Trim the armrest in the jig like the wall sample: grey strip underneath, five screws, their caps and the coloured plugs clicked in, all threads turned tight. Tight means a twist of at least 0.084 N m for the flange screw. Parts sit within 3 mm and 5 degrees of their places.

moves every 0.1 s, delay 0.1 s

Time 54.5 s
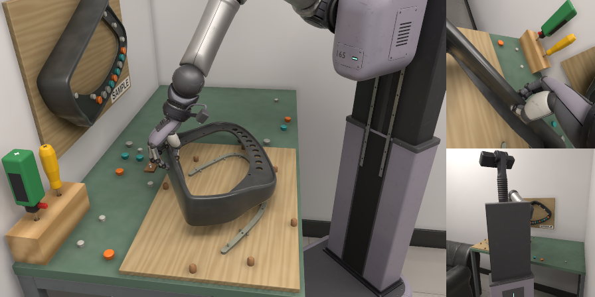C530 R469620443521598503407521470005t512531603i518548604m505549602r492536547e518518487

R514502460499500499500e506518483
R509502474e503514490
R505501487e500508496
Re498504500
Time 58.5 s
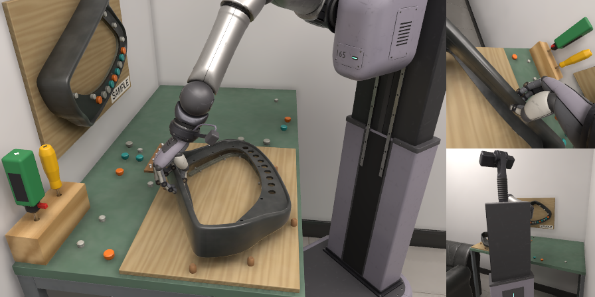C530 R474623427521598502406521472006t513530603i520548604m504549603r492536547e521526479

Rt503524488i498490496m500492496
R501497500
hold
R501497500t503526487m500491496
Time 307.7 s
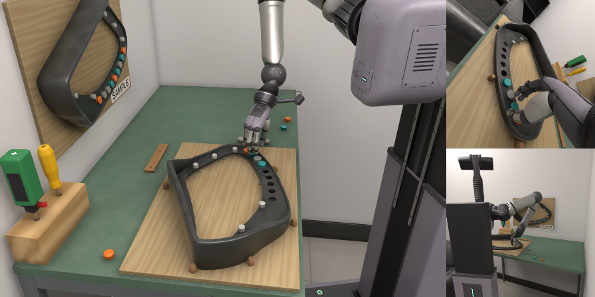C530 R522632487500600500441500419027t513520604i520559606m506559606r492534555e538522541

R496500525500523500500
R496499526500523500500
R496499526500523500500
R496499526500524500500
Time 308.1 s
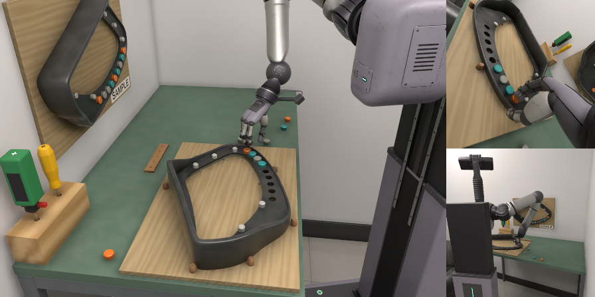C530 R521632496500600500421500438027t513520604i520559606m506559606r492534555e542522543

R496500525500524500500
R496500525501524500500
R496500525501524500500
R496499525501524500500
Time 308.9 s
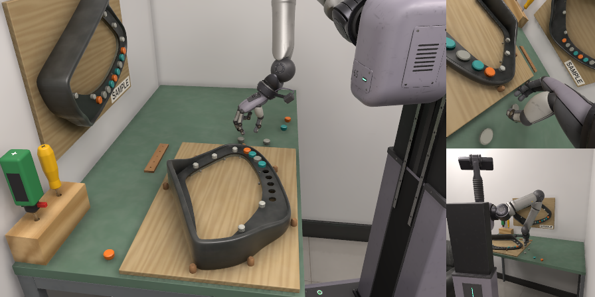C530 R518632514500600500401500489027t513520604i520559606m506559606r492534555e547520546

R498500524501524500500e504500502
R499499523501524500500
R502499523501524500500
R504499522500524500500
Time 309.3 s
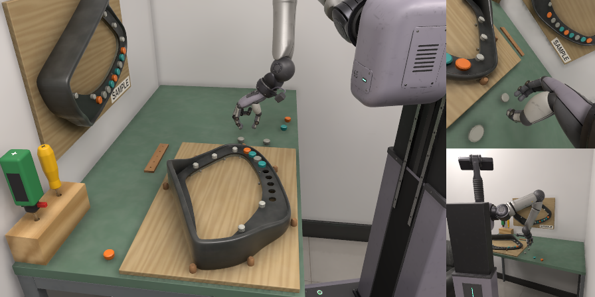C530 R517632522500600500401500517027t513520604i520559606m506559606r492534555e548520547

R507500520500523500500
R508500517500523500500
R510500516501523500500
R512499515501524500500
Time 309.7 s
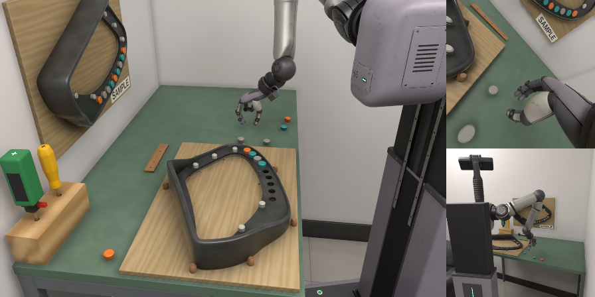C530 R519632529500600500410500543027t513520604i520559606m506559606r492534555e549520547

R514499514500524500500
R516499513500524500500
R517499512500524500500
R518500512500523500500
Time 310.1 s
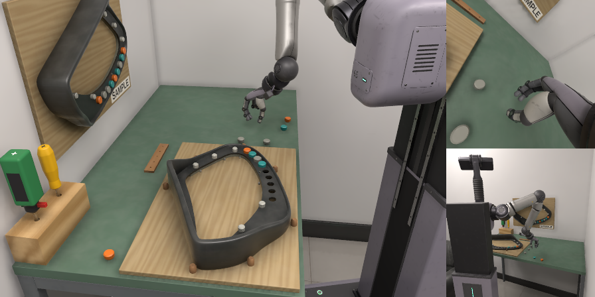C530 R524632534500600500425500566027t513520604i520559606m506559606r492534555e550520548

R518500512500523500500e497500499
R519500512500524500500
R518499512500524499500
R518499512501524499500
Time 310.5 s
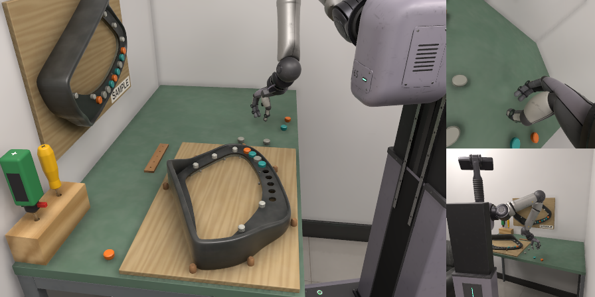C530 R530632538499600500446500584027t513520604i520559606m506559606r492534555e550521548

R518499512500524500500
R519500512500523500500e501499500
R519499512500523500500e498497497
R519499512501523500500e496496496
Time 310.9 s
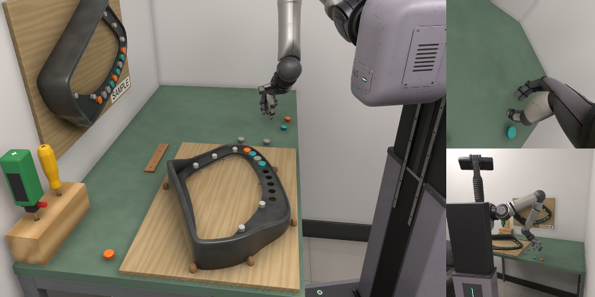C530 R536632543499600499471500596027t513520604i520559606m506559606r492534555e551520548

R518499512501524500500e499497498
R518499512500524500500
R518500512500524500500e499496498
R518500512500524499500e494495495
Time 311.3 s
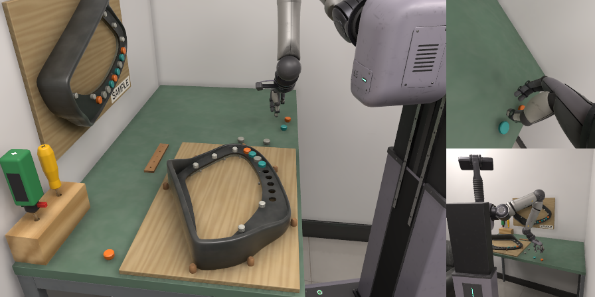C530 R542632547499600500499500600027t513520604i520559606m506559606r492534555e550519547

R517500511500524499500e495496495
R515501510500523500500
R513502509500523500500
R512502508500522500500
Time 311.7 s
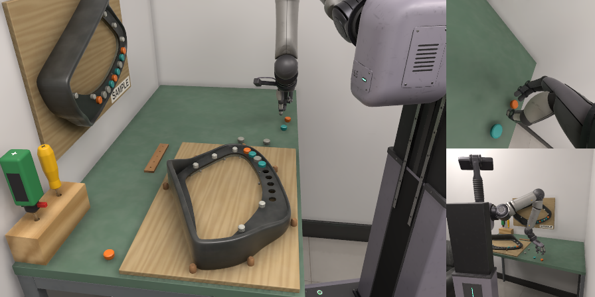C530 R548633551500600500526500596027t513520604i520559606m506559606r492534555e549518546

R511504507500520500500
R511509507500514500500
R511514507
R509512505
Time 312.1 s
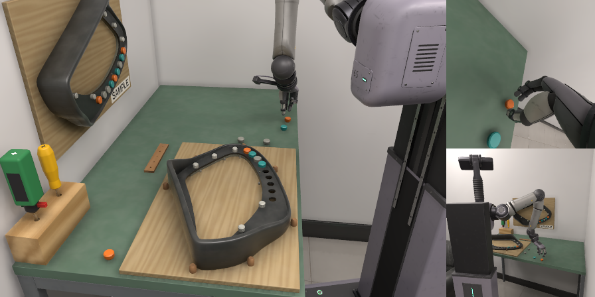C530 R551635554499600500546501589027t513520604i520559606m506559606r492534555e550519547

hold
hold
hold
hold
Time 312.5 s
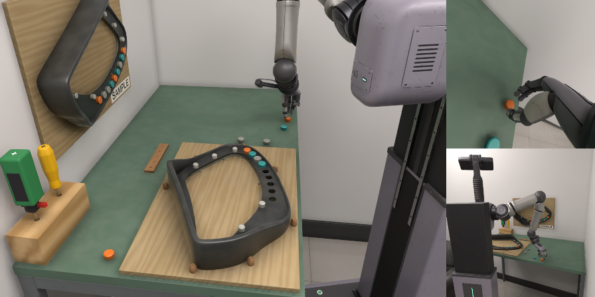C530 R553637555499600500547501588027t513520604i520559606m506559606r492534555e551522549

R501504499
R501509500
R501513500
R500513500
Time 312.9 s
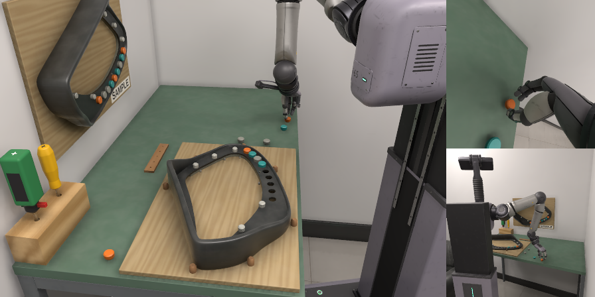C530 R553639555500600500547500588027t513520604i520559606m506559606r492534555e551523549

R500509499
hold
hold
hold
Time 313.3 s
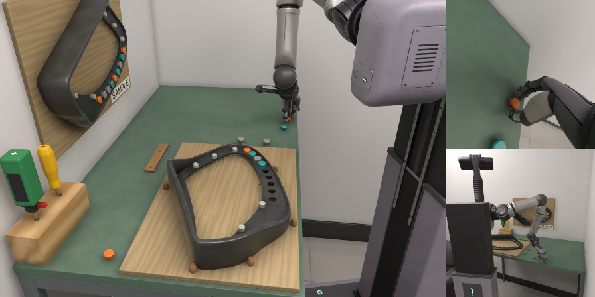C530 R553642555500600500547500588027t513520604i520559606m506559606r492534555e552527551

Rt500503501i500495500m500495500
Ri500494500m500494500
Rt500504501i500494500m500494500
Rt500505500i500494500m500494500
Rt500506500i500494500m500494500
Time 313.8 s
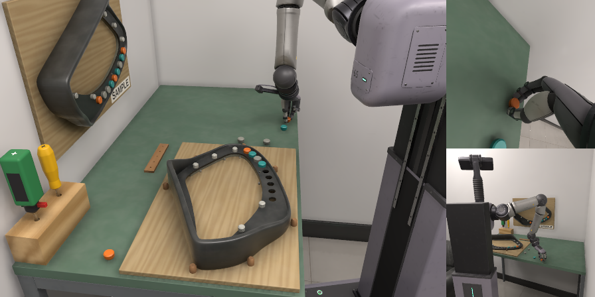C530 R553642555500600500547500588018t513522605i520553606m506553606r492534555e552527551

Rt500502499i500497499m500498499
Rt500507498m499497498
Rt501512496i499497498m499496497r500500498
hold
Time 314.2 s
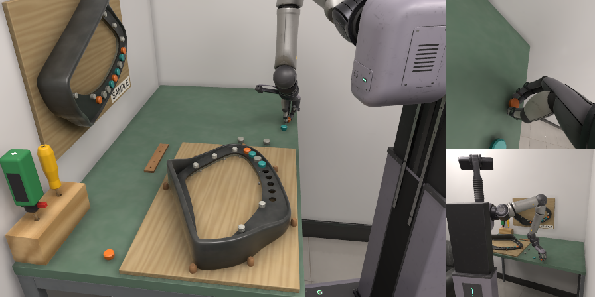C530 R553642555500600500547501588016t513523605i521551605m505551606r492534555e552527551

Ri499495498r500500497
R500499499t500509498m500495498
R496494496r500500498
R492489492500498500500
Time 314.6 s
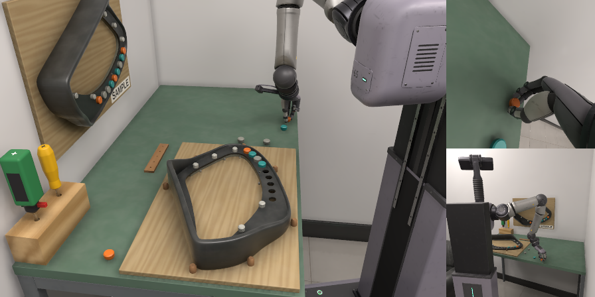C530 R553642555500600500547500588015t513524604i520552605m505552605r492534552e552527551

R489488490501492500500i499495499r500500498
R488491490501486500500
R488495489500480500500e498499499
R487496489500477500500t501510498r500500498
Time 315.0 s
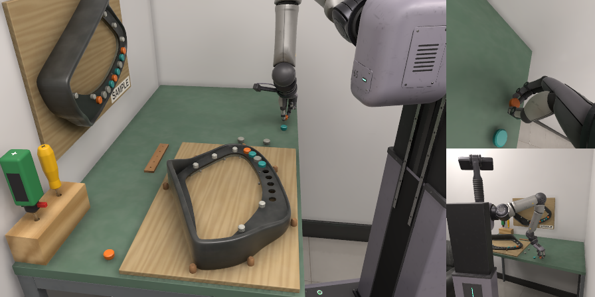C530 R550639553500600500538500593015t512524605i520551605m505552605r492534550e550525550

R485496487500476500500
R484496485500476500500
R482496484500476500500r500501499
R481497484500476500500
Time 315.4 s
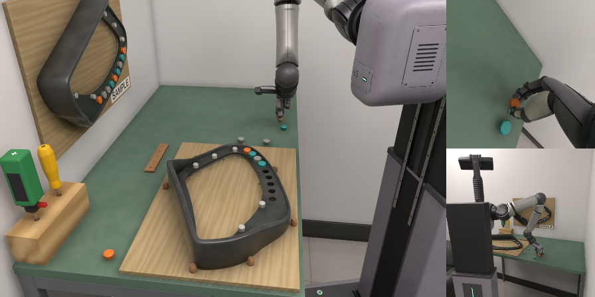C530 R545638548500600500511500599015t512524605i520551605m505552605r492534548e549525549

R481497484500477500500
R481497484500476500500
R482496483500476500500t502510497r500501499e496500497
R482496483500476500500
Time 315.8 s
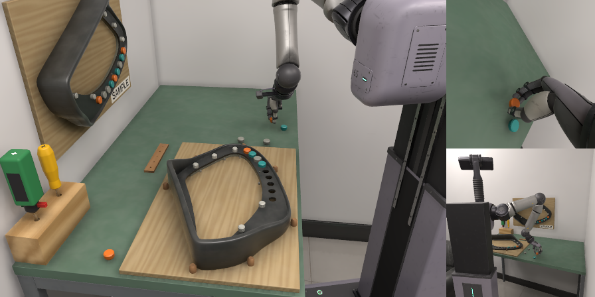C530 R539637543500600500483500599015t512524605i520551605m505552605r492535548e547525548

R481496484500476501500
R481496484500476501500
R482497484500477500500
R482497483500477500500
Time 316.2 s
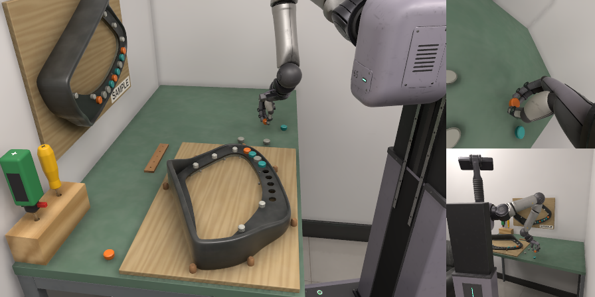C530 R532636538500600500456500590015t513524605i520552605m505551605r492536547e545525547

R481496483500476500500
R482496484500476500500
R482496484500476500500
R482497483500476500500e494494494
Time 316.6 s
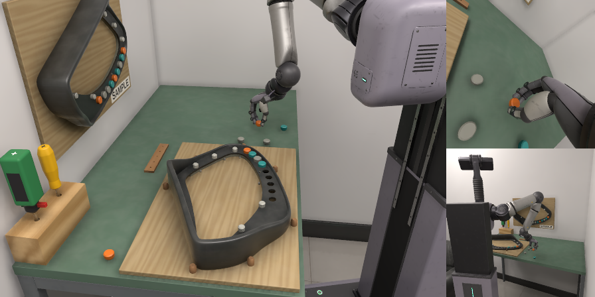C530 R526635533500600500433500575015t513524605i520552605m505551605r492536547e542523544

R483497483500476500500e495496494
R485497482500476500500e496495495
R488496482500476500500
R490496481500476500500
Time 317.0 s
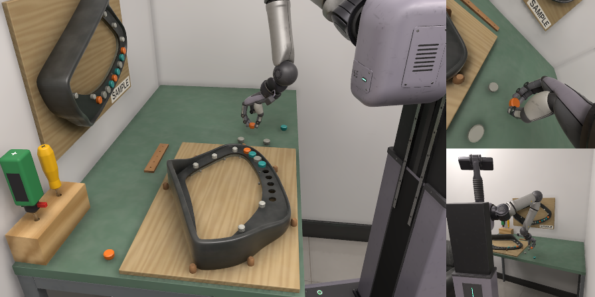C530 R521634527500600500415500553015t513524605i520552605m505551605r492536547e540521542

R492496479500477501500
R493496477500476501500
R496496474500476500500
R499496473500476500500
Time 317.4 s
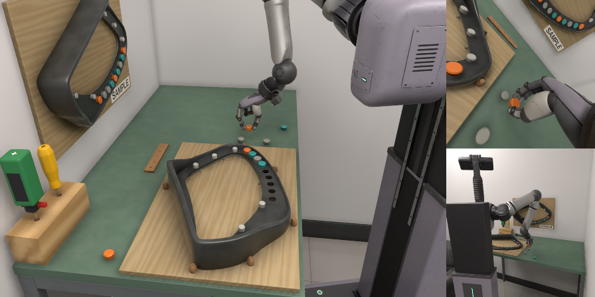C530 R518633520500600500404500528015t513524605i520552605m505551605r492536547e538519539

R502497472500476500500t500509497
R504497472500477500500
R504497472500476500500
R505496472500476500500e496498495
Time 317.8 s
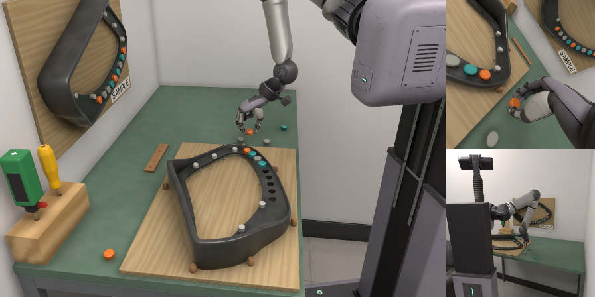C530 R518632511500600500400500500015t513524604i520552605m505551605r492536547e536518537

R505497474500476500500
R505497475500476500500
R505497472499477500500
R506497468499477500500
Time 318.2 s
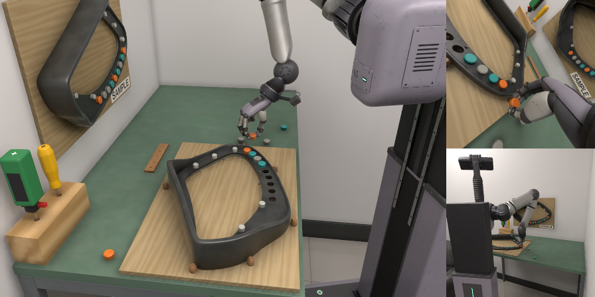C530 R520631502500600500404500472015t513524604i520551605m505551605r492536547e534518535

R507498465500477500500
R506499465500476500500
R505499468500476500500
R505500472500476500500
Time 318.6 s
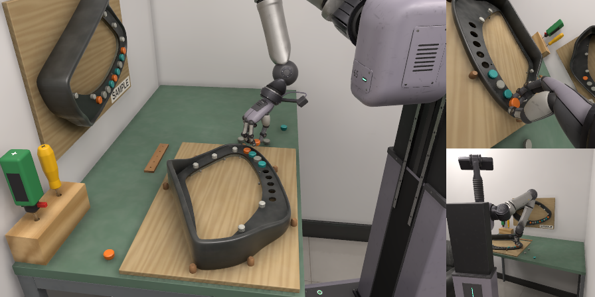C530 R522630491500600500415500447015t513524604i520551605m505551605r492536547e530518530

R505500474500476500500
R505500474500476500500
R505499474500477500500e493500489
R505499474500477500500
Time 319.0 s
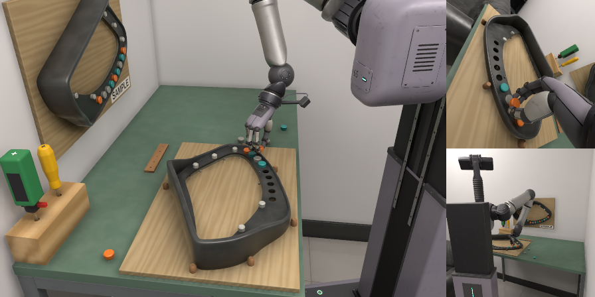C530 R523630482500600500433500426015t513524604i520551605m505551605r492536547e527518525

R505500476500476500500
R505500477500476500500t501509498i498494498m500496499
R505501474500477500500
R505503471500479500500
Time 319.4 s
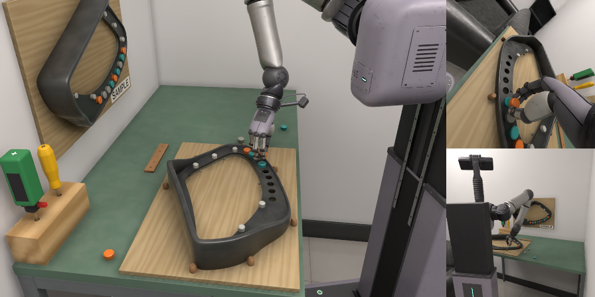C530 R525631475499600500456500410015t513524604i520551605m505552605r492536547e524518521

R505509475500485500500
R503513483500491500500
R502512492
hold
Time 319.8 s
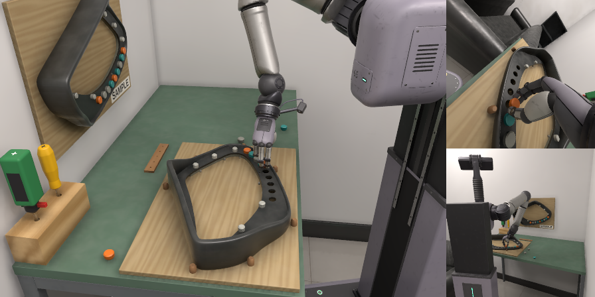C530 R526634467500600500472500404015t513524604i519551605m505551606r492536547e520520515

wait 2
R501499499500500500500
hold
R501500499
R501502499
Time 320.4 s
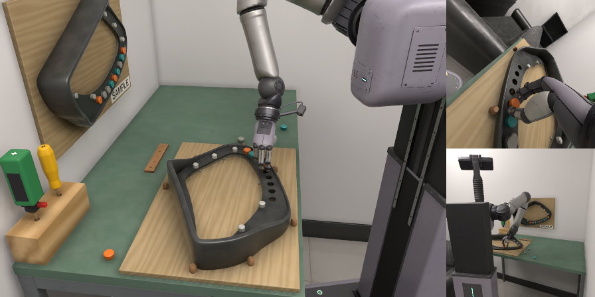C530 R527635467500600500472500404015t513524604i519551605m505551606r492536547e519522514

R500504498
R500505498
R500504499
hold
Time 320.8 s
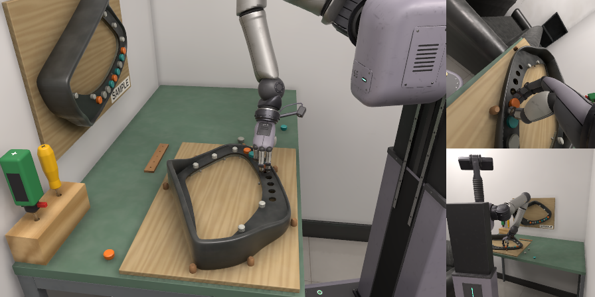C530 R527636467500600500472500404015t513524604i519551605m505551606r492536547e518523514

hold
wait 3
Rt500505499i500497499m500498499
Rt500501500i500499500m500499500
Rt500498500i500502500m500502500
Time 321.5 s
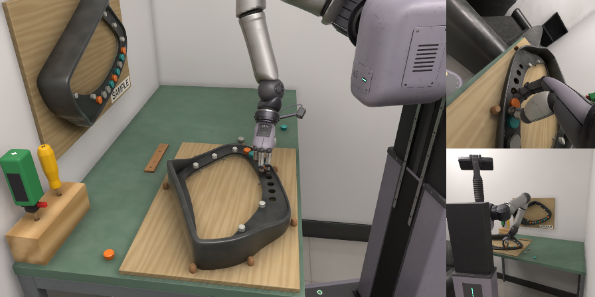C530 R526637467500600500472500404015t513524604i519551605m505551606r492536547e518524514

Rt500497500i500503500m500503500
Rt500496500i500504500m500504500
Rt500496500i500504500m500504500
hold
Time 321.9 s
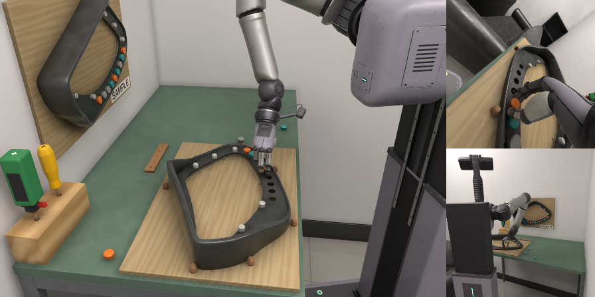C530 R527637467500600500472500404021t513521604i520554605m505554606r492536547e518524514

Rt500497500
hold
Rt499498500
R501496499
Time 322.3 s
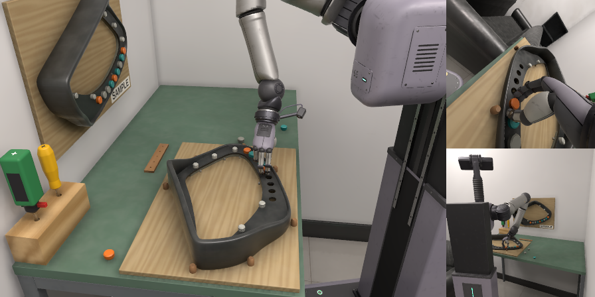C530 R527637467500600500472500404026t513519604i520557605m505557606r492536547e518524514

R501491500
R501487506
R501487516i500501500m500501500
R502490530t500502500m500502500r500499504
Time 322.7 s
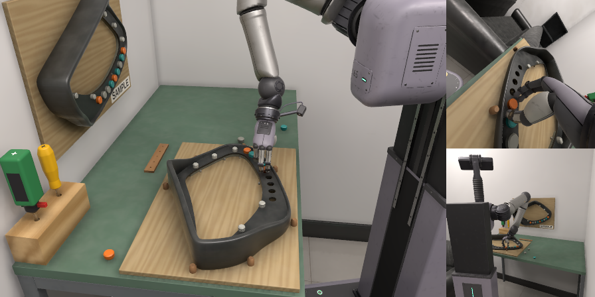C530 R527634467500600500472500404027t512517604i520557605m505557606r492536547e519522515

R504494545r500498505
R505497554r500498507
R505500556e553502560
R506501555501501500500t500501500r500500503e533494529
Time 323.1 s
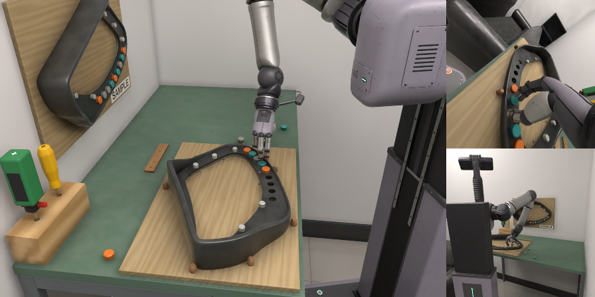C530 R527632480500600500472500404027t513519604i520558605m505559606r492534552e530520531

R505501556r500500502e509484499
R505500559e494482483
R505499561500500499500e491487483
R506499563e492495489
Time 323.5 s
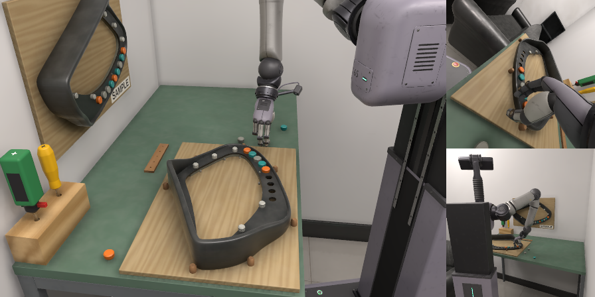C530 R529632500499600500471500404026t513520604i520558605m505559606r492534555e538516537

R506499564e495501496
R506499564
R506500562501501500500
R505500559
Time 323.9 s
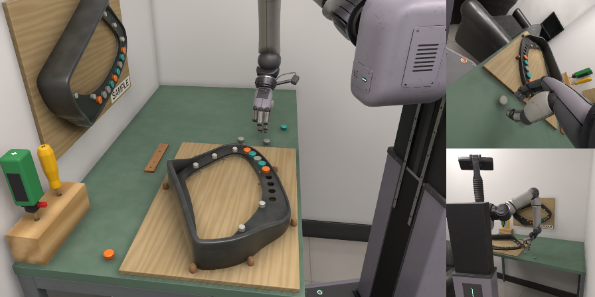C530 R530632521500600499471499404026t513520604i520558605m505559606r492534555e535516535

R505500550
R504499538
R502499521
R501499509
